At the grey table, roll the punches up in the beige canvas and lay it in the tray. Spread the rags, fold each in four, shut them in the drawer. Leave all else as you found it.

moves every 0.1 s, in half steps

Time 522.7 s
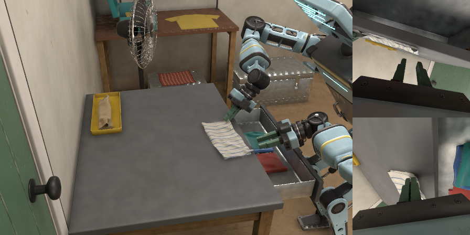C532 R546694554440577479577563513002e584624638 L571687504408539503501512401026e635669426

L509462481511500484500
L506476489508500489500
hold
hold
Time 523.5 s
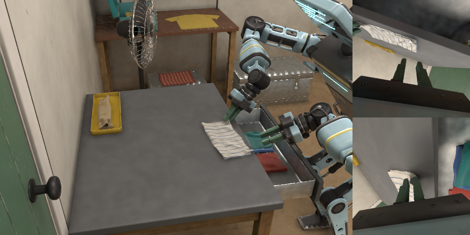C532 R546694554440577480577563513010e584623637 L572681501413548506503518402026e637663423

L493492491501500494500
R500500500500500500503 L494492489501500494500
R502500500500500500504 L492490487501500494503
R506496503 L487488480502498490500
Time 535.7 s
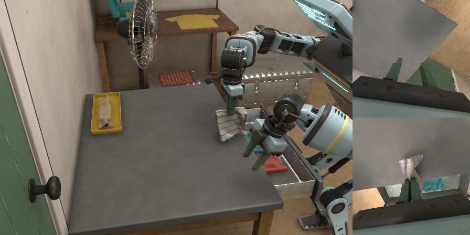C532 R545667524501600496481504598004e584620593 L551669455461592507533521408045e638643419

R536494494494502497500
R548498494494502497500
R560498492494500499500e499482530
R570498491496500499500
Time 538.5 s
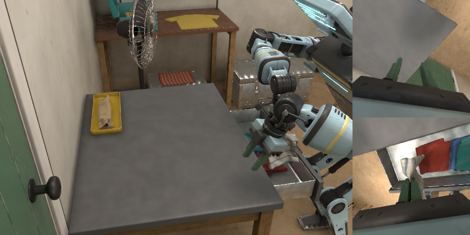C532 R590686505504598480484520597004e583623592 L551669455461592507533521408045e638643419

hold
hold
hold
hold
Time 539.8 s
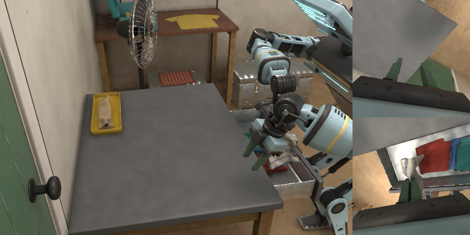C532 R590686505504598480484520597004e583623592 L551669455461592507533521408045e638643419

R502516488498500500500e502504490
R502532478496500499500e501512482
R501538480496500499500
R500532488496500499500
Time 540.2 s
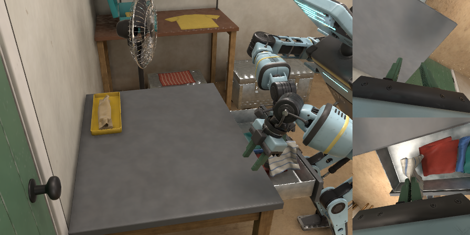C532 R590693501504597478484522596004e583626590 L551669454461592507533521408045e638643419

R501530494496500499500
R500526498496500501500
R497522508494500501500
R495520517492500499500
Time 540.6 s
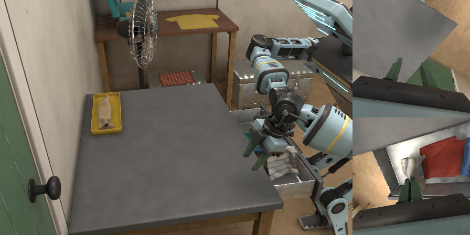C532 R590698502504597474484526595004e583629591 L551669454461592507533521408045e638643419

R493518529490500496500
R494518537490500498500
R493518543490500498500
R493518541490500498500
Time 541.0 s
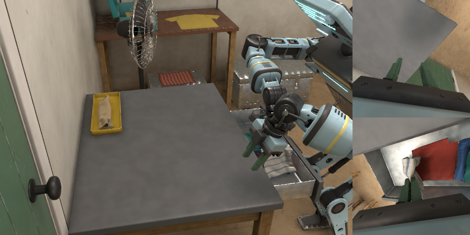C532 R588702510505594467484533593004e580633602 L551669455461592507533521408045e638643419

R494520537488500498500
R494524534487500496500
R493526531487500496500
R493528529486500498500
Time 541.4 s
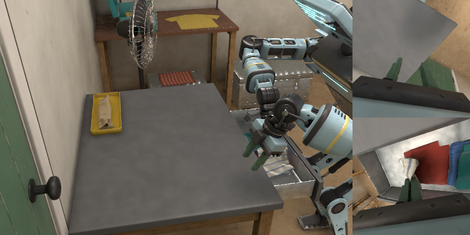C532 R587707518508590458485543589004e578638614 L551669455461592507533521408045e638643419

R495528530484500497500e502522551
R497528530484500497500e504524551
R495526530486500498500
R495526530486500498500
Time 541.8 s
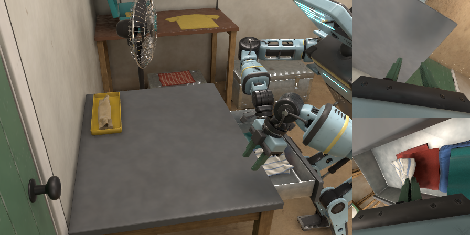C532 R585714524509585448486553584004e579644625 L551669455461592507533521408045e638643419

R495528530486500498500
R497528528486500498500
R495528528486502498500
R496526526488502498500
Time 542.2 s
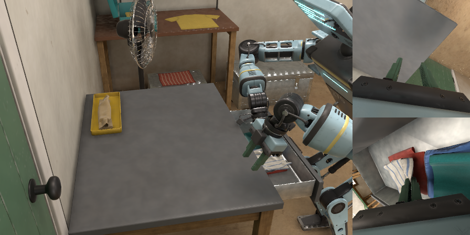C532 R584720531510579440487561578004e582651636 L551669455461592507533521408045e638643419

R499516516492500499500
hold
hold
hold
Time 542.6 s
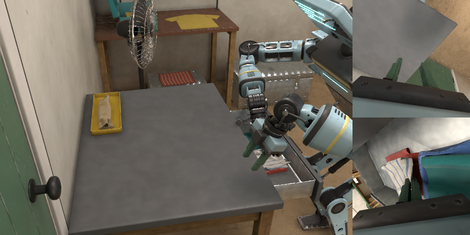C532 R584721532510578438487563577004e583653639 L551669454461592507533521408045e638643419

R500500498500500500510
R498500498500500500504
R498500500500500500504
R500500500
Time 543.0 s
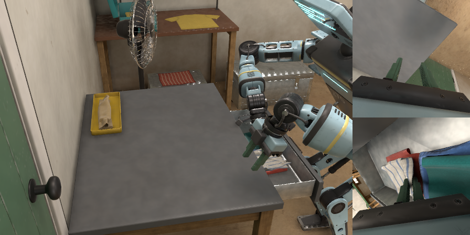C532 R584721532510578438487563577009e583653638 L551669455461592507533521408045e638643419

hold
hold
R500498500500500500505
hold
hold
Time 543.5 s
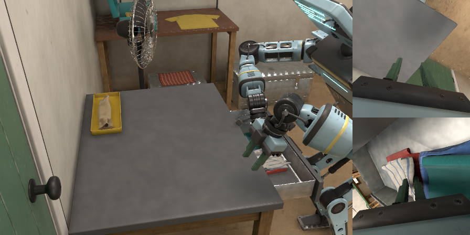C532 R584721532510578438487563577014e583653639 L551669455461592507533521408045e638643419

R499498504
R498494510
R497490516
R497486520500500500503
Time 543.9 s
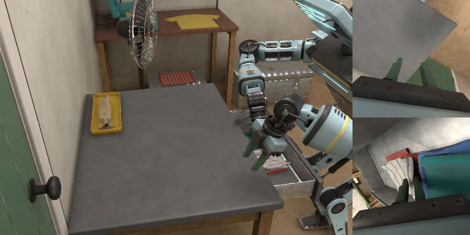C532 R584720534510578438487563577014e584652641 L551669455461592507533521408045e638643419

R496482524504500501500
R496476524506498501504
R496470524506500501500e504468515
R496468526508502499500
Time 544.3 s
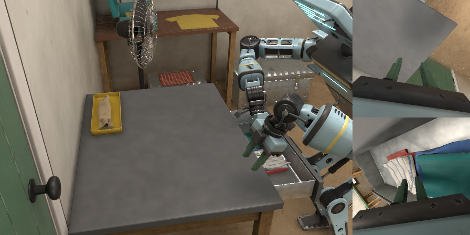C532 R583715538510579440486561578019e585647645 L551669455461592507533521408045e638643419

R496466526515508496500
R496466526519516495500
R500466524521520493500
R502466523521520493504
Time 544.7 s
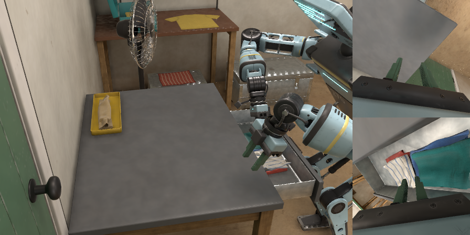C532 R582707545507587450497550587019e585639646 L551669455461592507533521408045e638643419

R502464523521520493500
R504462523523520494505
R504460523523520494500
R507462521521518493500e502454486 Le500498500
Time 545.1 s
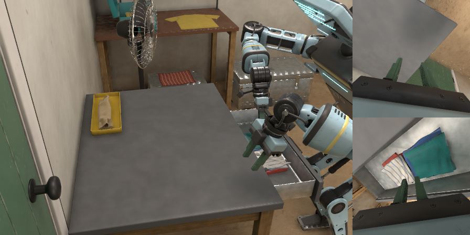C532 R583698550505593465514535593020e585630644 L551669455461592507533521408045e638643419

R504476513513510494500
hold
hold
hold
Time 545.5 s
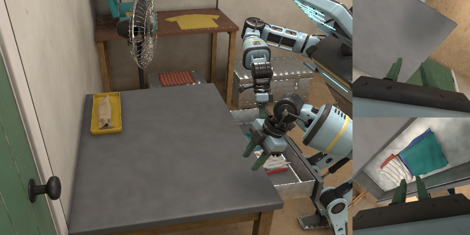C532 R584695551506595470519529594024e585626643 L551669455461592507533521408045e638643419

hold
R512500504504514499500
R521498508509530497500
R527498509511534496500
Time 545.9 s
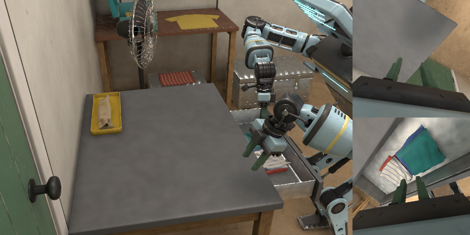C532 R587695552503596473532525591024e586624642 L551669455461592507533521408045e638643419

R527498509511534496500
R527498507511534496500
R529498507513534496503e499472480
R529500507513534494500e498476475
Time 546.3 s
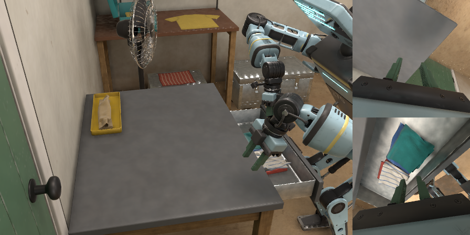C532 R593695554500598481556515582027e585620639 L551669455461592507533521408045e638643419

R530500505511534496500e498482477
R532500505511532496500e498482475
R533500508511532496500e500480476
R534498506511534496500
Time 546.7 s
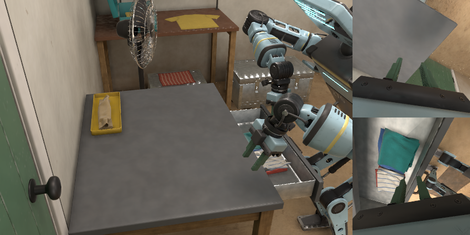C532 R599695555500599488573508568027e585615633 L551669455461592507533521408045e638643419

R534500506511534494500
R536502500509534495500
R541504495509534497500
R547508488508534499500
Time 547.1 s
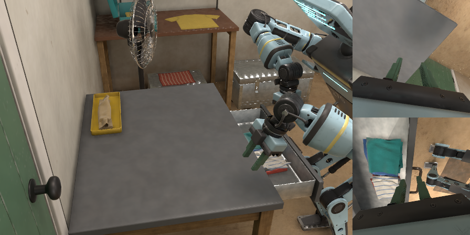C532 R609696555501600496590501544027e585613626 L551669455461592507533521408045e638643419

R548514482506534499500e498488439
R542518479506534499500e498490439
R532518479506532499500e499496443
R522520479501522508500
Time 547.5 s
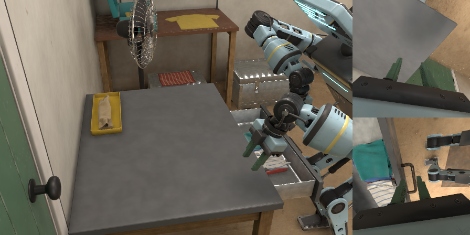C532 R617700550500600500598500521027e584611613 L551669455461592507533521408045e638643419

R513526482497510518500
R509532483496502524500
R507536483496502524500
R507536485496502524500
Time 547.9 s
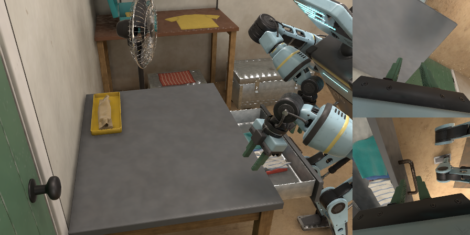C532 R619707547483598498597517518027e586611598 L551669455461592507533521408045e638643419

R504534487494502521500
R504522490496500513500e495530471
Re483544503
Re478550521
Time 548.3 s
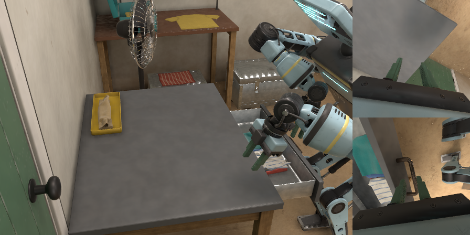C532 R620711545475597496595526517027e585617591 L551669455461592507533521408045e638643419

Re478554525
Re482556521
R502510498499502508500e488556500
R503522494497502518500e499548469
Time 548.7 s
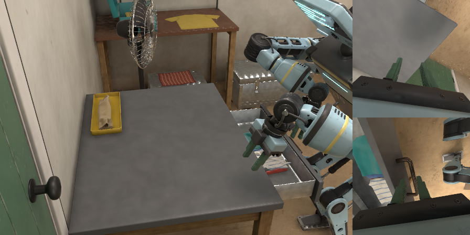C532 R620712545471595495594530516027e582629594 L551669455461592507533521408045e638643419

R501528492496502522500e511528449
R499526494496500522500e517518446
R497524495496500524500
R495522495496500524500
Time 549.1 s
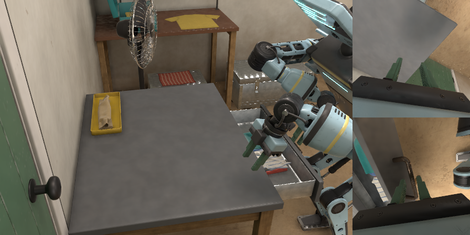C532 R620718543454589493587546514027e584635583 L551669455461592507533521408045e638643419

R493520495496500522500
R490518496496500522500e512528467
R492512499497500516500e507526481
R496504499e503514494
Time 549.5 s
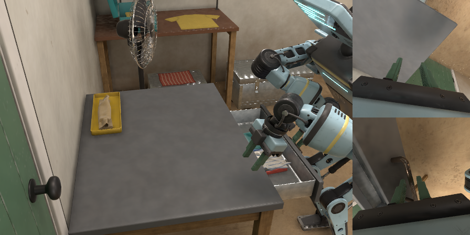C532 R618721543443582491581558513027e587640576 L551669455461592507533521408045e638643419

Re500502500
hold
R500500500500500500473
hold
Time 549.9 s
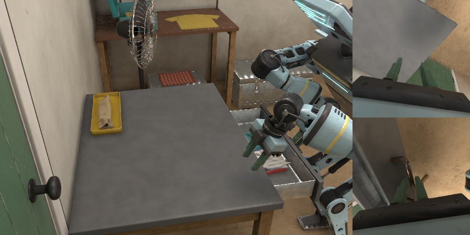C532 R618721543443582491581558513013e587641576 L551669455461592507533521408045e638643419

hold
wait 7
R494500499
R490500498
R486500498
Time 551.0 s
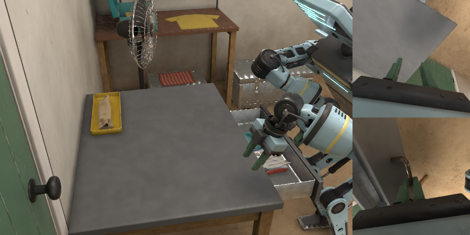C532 R618721543443582491581557514012e587641576 L551669455461592507533521408045e638643419

R480500497
R476500496
R472500495
R470500495
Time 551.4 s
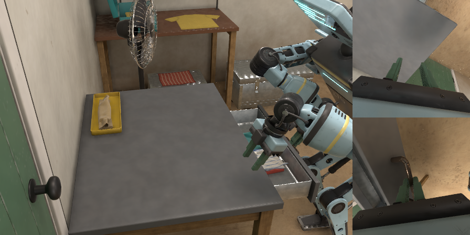C532 R614721542444582491581557514012e586639579 L551669455461592507533521408045e638643419

R466500494
R463500494
R461500493
R459500493
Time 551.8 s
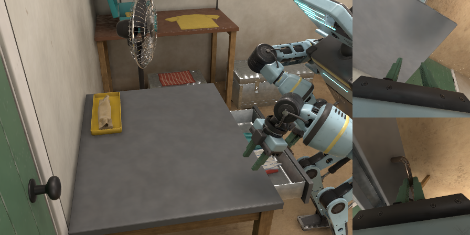C532 R608721541444582491581557514012e584637583 L551669455461592507533521408045e638643419

R457500493
R457500493
R457500493
R455500492
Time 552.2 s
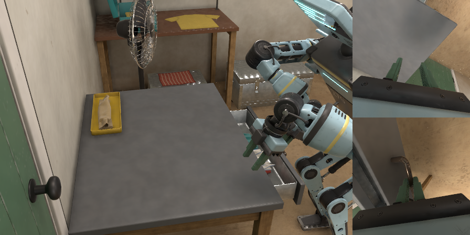C532 R600721540444582491581557514012e583635588 L551669455461592507533521408045e638643419

R455502492
R455502492
R455502492
R455502492
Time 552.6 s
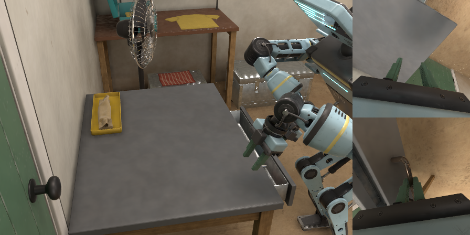C532 R592721538444582491581557514012e582634592 L551669455461592507533521408045e638643419

R457502493
R459502493
R459502493
R459502493
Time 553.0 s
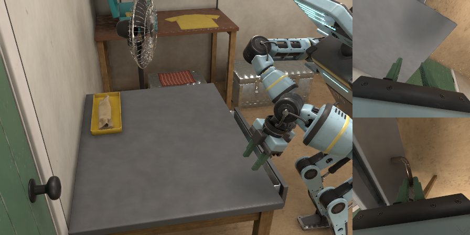C532 R585721537444582491581557514012e581633595 L551669455461592507533521408045e638643419

R463502494
R464502494
R466502494
R468504495
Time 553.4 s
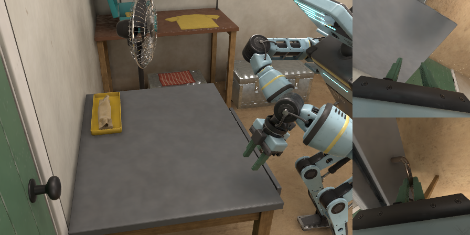C532 R580721536444582491581557514012e580632597 L551669455461592507533521408045e638643419

R472504495
R472504495
R474504496
R478504496
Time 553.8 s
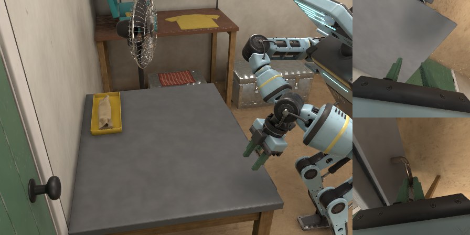C532 R575721536444582491581557514012e580632599 L551669455461592507533521408045e638643419

R480504497
R480504497
R480504497
R484504497
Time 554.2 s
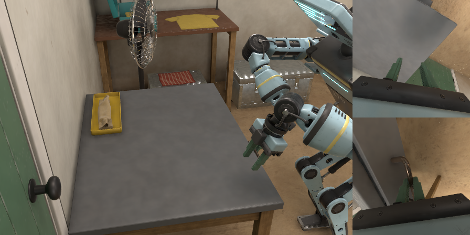C532 R573721535444582491581557514012e580632599 L551669455461592507533521408045e638643419

hold
R490504498
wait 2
R490504498
R488504498
R486504498
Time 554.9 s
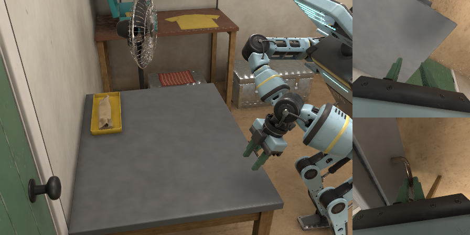C532 R572721535444582491581557514012e580632599 L551669455461592507533521408045e638643419

R484504497
R484504497
R486504498
R486504498
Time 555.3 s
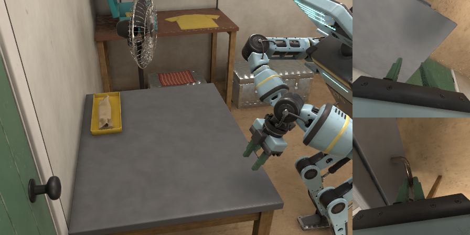C532 R571721535444582491581557514012e580632600 L551669455461592507533521408045e638643419

R486504498
R486504498
R486504498
R486504498
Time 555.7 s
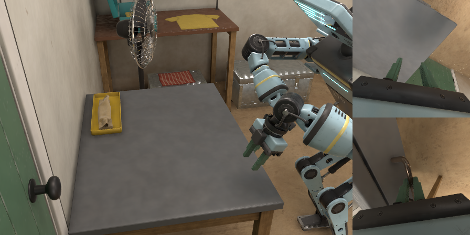C532 R570721535444582491581557514012e580632600 L551669455461592507533521408045e638643419

R486504498
R484504497
R484504497
R486504498
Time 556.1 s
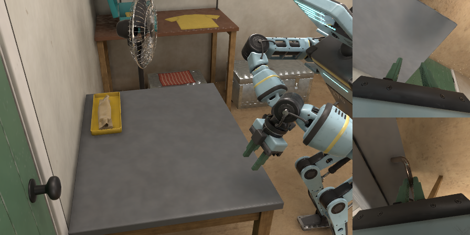C532 R568721534444582491581557514012e580633600 L551669455461592507533521408045e638643419

R486504498
R486504498
R486504498
R487504496
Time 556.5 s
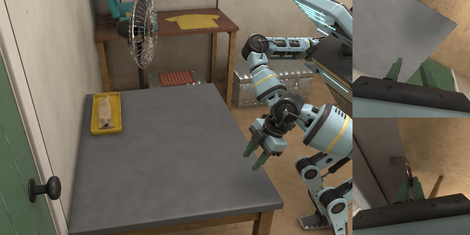C532 R567721534444582491581557514012e580633600 L551669455461592507533521408045e638643419

R485504495
R482504497
R480504497
R478504496
hold
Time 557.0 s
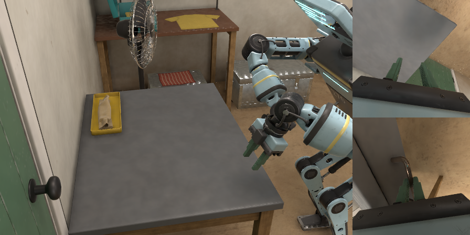C532 R567721534444582491581557514012e580633601 L551669455461592507533521408045e638643419

R498502500500500500500
hold
hold
hold
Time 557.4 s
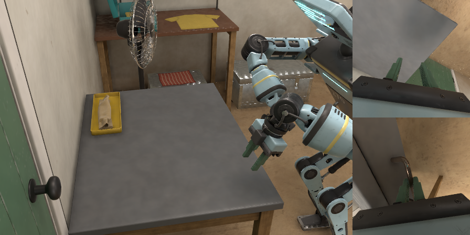C532 R567721534444582491581557514012e580633601 L551669455461592507533521408045e638643419

hold
hold
R500500500
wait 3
R498502500500500502510
R498504498499500504516
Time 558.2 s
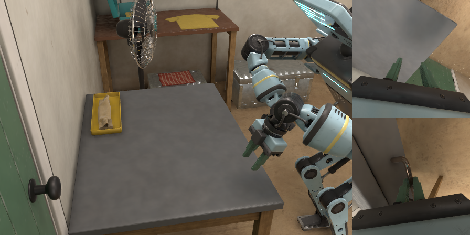C532 R567721534444582491581557514013e580633601 L551669455461592507533521408045e638643419

hold
R500500500498502502500
R504494503
R512486504500500500500
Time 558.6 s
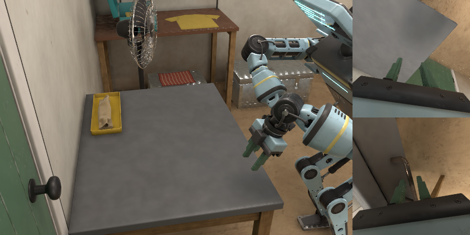C532 R567721534442581490580558512028e580633601 L551669455461592507533521408045e638643419

R520472503
R524462504500500500503
R527458507
R527458509500500498507
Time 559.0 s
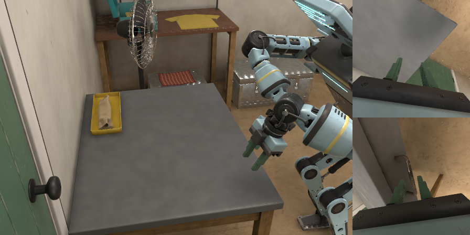C532 R573713535442581490580558513031e580628602 L551669455461592507533521408045e638643419

R524458514501494494500e507462521
R520456524504490488505
R520454536504488487500
R518454548504488487505
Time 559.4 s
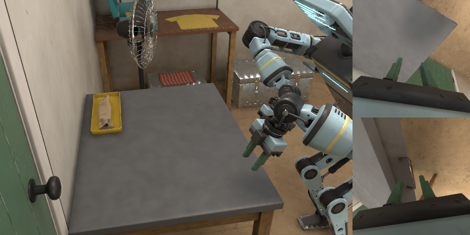C532 R578703541449585488583552519040e582619610 L551669454461592507533521408045e638643419

R515452555505488485500
R512452561505488485505
R506454560502488486500e520488599
R500458561502488486504e524498599
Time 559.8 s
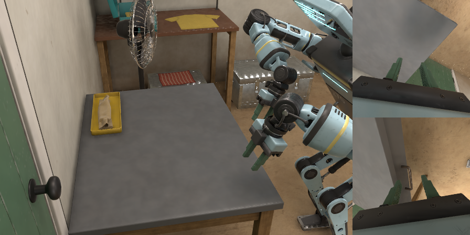C532 R580693554460590486586543528050e585613630 L551669455461592507533521408045e638643419

R494462560504486487500e527506594
R490462557504484488504e527520592
R490464559502482488500e534522589
R489466563502482488504e541514582
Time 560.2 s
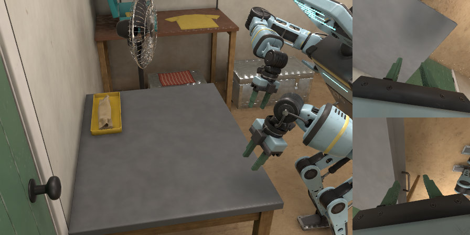C532 R579685565469594484586535538058e592616651 L551669454461592507533521408045e638643419

R487466565504484488500e538524573
R485468568504482488504e541530572
R482472572502482488500
R483474568502484488500
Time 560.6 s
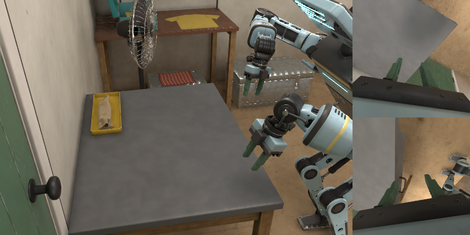C532 R575677582481597482582526551066e602622667 L551669455461592507533521408045e638643419

R489482543
R496494513502496498500
hold
hold
